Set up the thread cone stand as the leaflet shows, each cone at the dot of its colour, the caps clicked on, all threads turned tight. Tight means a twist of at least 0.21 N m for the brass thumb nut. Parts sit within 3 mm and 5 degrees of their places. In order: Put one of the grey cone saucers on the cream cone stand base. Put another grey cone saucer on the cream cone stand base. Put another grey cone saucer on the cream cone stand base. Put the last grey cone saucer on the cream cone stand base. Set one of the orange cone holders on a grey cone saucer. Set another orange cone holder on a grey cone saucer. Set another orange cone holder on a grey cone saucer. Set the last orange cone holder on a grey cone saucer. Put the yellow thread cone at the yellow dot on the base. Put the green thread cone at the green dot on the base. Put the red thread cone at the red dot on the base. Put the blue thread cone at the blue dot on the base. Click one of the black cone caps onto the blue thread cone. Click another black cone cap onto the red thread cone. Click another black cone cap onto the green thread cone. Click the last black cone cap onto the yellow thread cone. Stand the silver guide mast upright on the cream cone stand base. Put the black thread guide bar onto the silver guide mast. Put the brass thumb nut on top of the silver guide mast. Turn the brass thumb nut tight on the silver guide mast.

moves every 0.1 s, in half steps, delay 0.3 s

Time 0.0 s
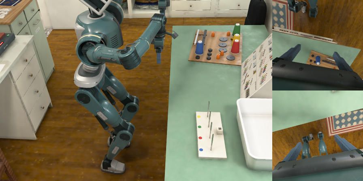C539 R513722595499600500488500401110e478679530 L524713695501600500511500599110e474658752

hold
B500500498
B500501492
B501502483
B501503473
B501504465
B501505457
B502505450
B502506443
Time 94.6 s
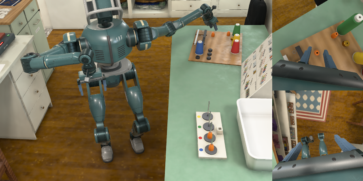C539 R425741549500600501403500475110e352698558 L621774764540587529558500419041e534745716

L500548500
L500544500
L500526500
L500510500
L500500500
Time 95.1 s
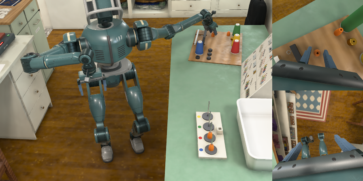C539 R425741549500600501403500475110e352698558 L621784764541586529558500419041e533749715

hold
L500498500500500500460
L500500500
hold
hold
hold
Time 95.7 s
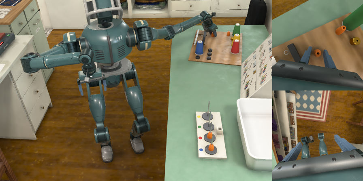C539 R425741549500600501403500475110e352698558 L621786764541586529558500419035e533750714

hold
hold
Le494488511
L501502498e485470524
Le483458530
L498504499e485450531
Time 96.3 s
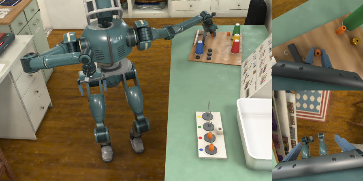C539 R425741549500600501403500475110e352698558 L621787764541586529558500419023e533750714

L498506499497502501500e488446526
Le491444520
L498508499499500502500e499446515
L496510499e502446511
Le506446507
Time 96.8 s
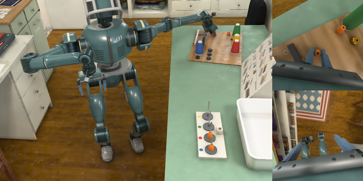C539 R425741549500600501403500475110e352698558 L622786764542586529558500418023e529739721

L494506493e502446505
L490494479e497450508
L487482455497502503500
L485476420497508501500
L480478397500510500500e474428507
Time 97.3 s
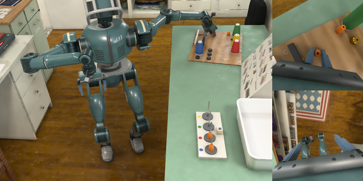C539 R425741549500600501403500475110e352698558 L621785763542586530558500419023e529724724

L477480387500510500500e492400493
L475484389499510502500e503398480
L475484389499510502500e506416477
L477484387499510502500e507432475
L477482387498510499500
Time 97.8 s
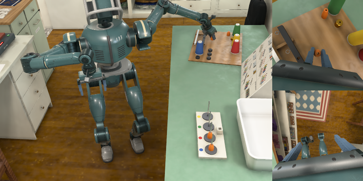C539 R425741549499600501403500475110e352698558 L617779740543586527553500415023e524707725

L478482385498510499500
L479480388500510500500
L480482391499510502500
L479482388499510502500
L479482388500510500500
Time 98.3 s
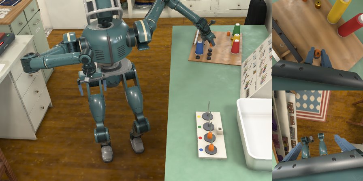C539 R425741549499600501403500475110e352698558 L611775710545586522545500411023e525690719

L479482388500510500500
L479482388500510500500e533500480
L479482390500510500500e538508478
L479482388500510500500
L479482390500510500500
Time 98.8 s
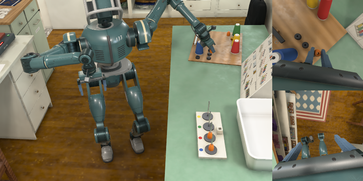C539 R425741549499600501403500475110e352698558 L606770681547587519537500407023e531685714

L479482390500510500500
L480482391500510500500
L481482389500510500500
L479482388498508499500
L479482388498510499500
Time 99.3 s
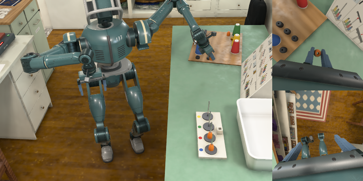C539 R425741549500600501403500475110e352698558 L600765651548586515528500404023e542687706

L479482388500510500500
L479482388500510500500
L479482388500510500500
L479482388500510500500
L481482389498510499500
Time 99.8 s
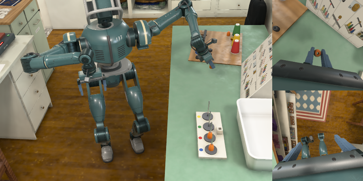C539 R425741549500600501403500475110e352698558 L594760621549587510520500402023e558696691

L480482386499510497500e528618378
L480480386499510497500
L476478385501512498500e498560371
L476482385501510498500e491520384
L478478385499510497500e486494393
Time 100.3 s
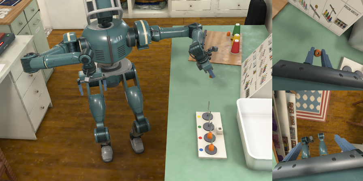C539 R425741549499600501403500475110e352698558 L589756592549587506512500401023e570723665

L478480385499510497500e479484394
L478482385498512499500e474472401
L477482387498512499500e471458411
L479480390498510499500e463456410
L479482388498510499500e453466408
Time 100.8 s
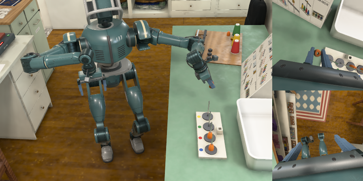C539 R425741549499600501403500475110e352698558 L583751562550587502503501400023e568729633

L480486386498510499500
L479490388498510499500
L481502406498508499500
L488528440
L498542476
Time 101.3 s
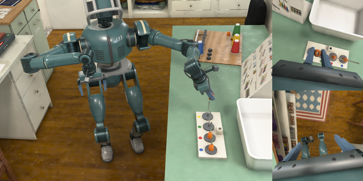C539 R425741549499600501403500475110e352698558 L577746533550587498494501400023e556719609

L502532494
hold
L500502500
hold
L502504501
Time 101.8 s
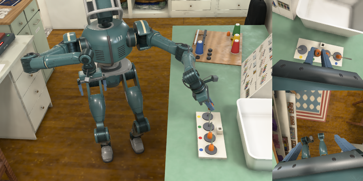C539 R425741549499600501403500475110e352698558 L575751522550586496492500400023e546719598

L501510503
L501514503
L501516503
L501514503
L499514502
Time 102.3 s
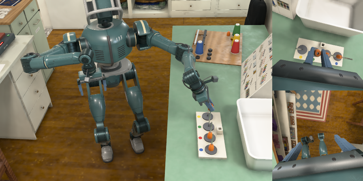C539 R425741549500600501403500475110e352698558 L575752523550586496492500400023e547719598

L500520500
L500532500
L500548500
L500566500
L500580500
